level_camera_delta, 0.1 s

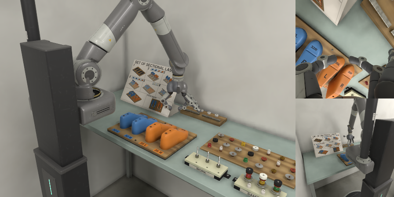R 162 610 1316, -1 100 0, 100 1 -2, 32, tips 0 -34 158, 30 124 157, 0 21 160, -30 124 157. Base. Camera 709, 0 38 92, 100 -1 0

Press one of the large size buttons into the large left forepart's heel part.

R520502510501535499492t500506500i500500500m500498500r500500500 B500500500
